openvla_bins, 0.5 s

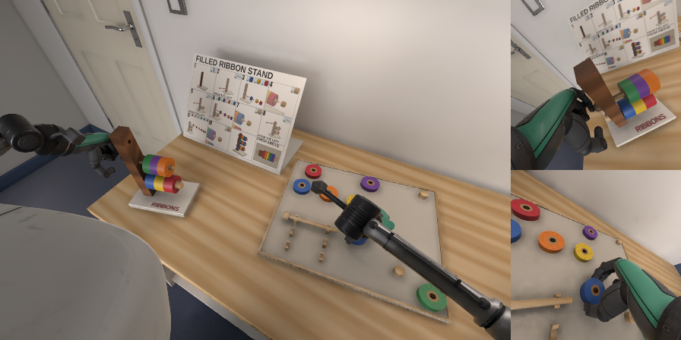R 259 158 628, 4 68 73, 79 -47 40, 46, tips 15 16 124, 24 77 125, 6 77 125, -10 40 65, -21 39 58. L -366 -8 669, 22 70 68, -24 71 -66, 19, tips 17 -23 106, 17 -71 108, 7 -44 74, -10 -40 66, -21 -39 59. Base. Camera 601, -4 -69 -72

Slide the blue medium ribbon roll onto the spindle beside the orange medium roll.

122 105 106 131 117 138 80 128 132 128 128 125 128 128 124 128 128 128 124 129 129 125 128 128 128 128 128 128 51 128 128 128 128 128 127 128 128 128 128 128 128 128 128 128 128 128 128
